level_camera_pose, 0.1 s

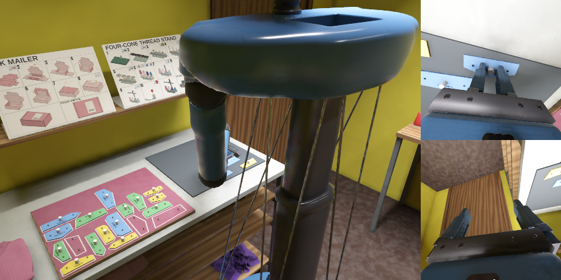R 455 674 1395, -29 82 49, -86 0 -52, 94. L 38 819 1226, 0 100 0, -73 0 -68, 26. Base. Camera 846, -1 46 89, 100 2 0
R614668599471582549414500448094 L509705556500600500427500432026 B500500500

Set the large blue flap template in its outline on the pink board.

L509705556500600500427500432000
